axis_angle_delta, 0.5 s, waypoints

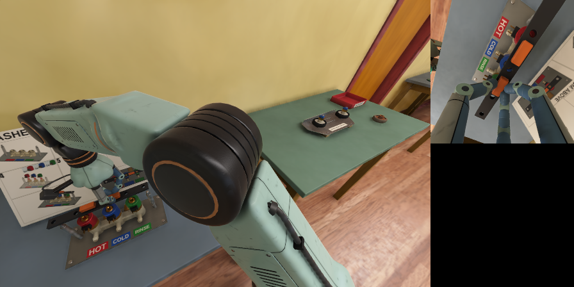R 393 395 1086, -5 -1 -100, 99 11 -5, 11, tips 0 -18 146, 6 9 143, -7 9 143. Base. Camera 53 182 1516, 70 -25 -67, -33 -94 0

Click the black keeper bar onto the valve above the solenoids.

position: 0.0 0.1 -0.5; rotation: 0.84 0.33 0.43 0.8; gripper: 0.0; thumb: 0.0 1.8 -0.9; index: -1.0 -1.2 -0.8; middle: 1.0 -1.1 -0.8
